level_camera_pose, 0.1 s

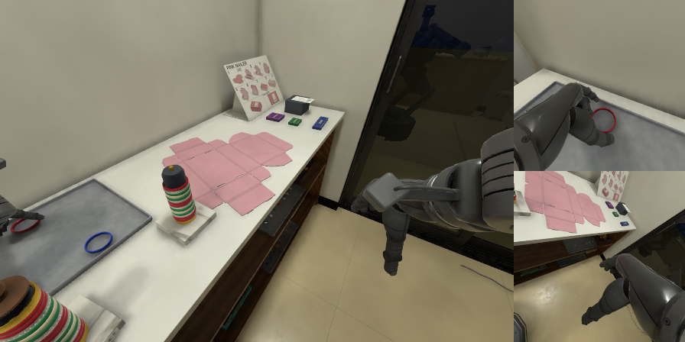R 194 289 216, 0 100 0, 0 0 100, 96, tips 15 -12 123, 21 106 124, 4 106 125, -13 107 122, -28 104 102. L -628 432 362, -11 82 56, 98 0 20, 51, tips 15 -2 125, 15 -92 125, 6 -43 74, -10 -40 66, -22 -39 60. Base. Camera 1267, 0 60 80, 100 0 0
R548572304500600500500500600096t500500500i500500500m500500500r500500500l500500500 L343608340489582556598500520051t500500500i500500500m500500500r500500500l500500500 B500500500

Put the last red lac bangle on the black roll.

L343609341489582556598500519051t500499500i500501500
